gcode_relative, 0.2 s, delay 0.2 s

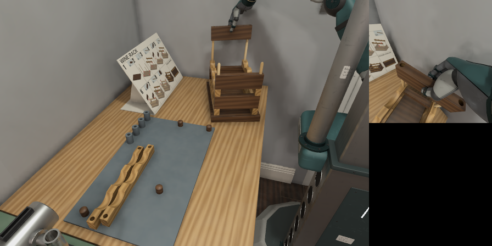R 472 560 1081, -27 24 -93, 91 37 -17, 19, tips 16 29 124, 21 63 124, 4 63 124. Base. Camera -711 341 1403, 74 30 -60, 36 -93 -3

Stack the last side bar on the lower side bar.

G91 G1 X0.3 Y-0.4 Z-0.3 A0.0 B0.0 C0.0 S4.0
